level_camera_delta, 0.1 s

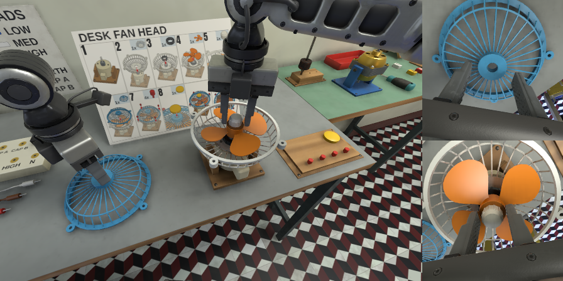R 53 253 300, 0 100 0, 99 0 -15, 37. L -247 331 222, 0 100 0, 75 0 -66, 57. Base. Head 2 47. Camera 413, 0 73 68, 100 0 0

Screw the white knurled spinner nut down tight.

R500500500500443500500 L500500500 B500500500 E499500
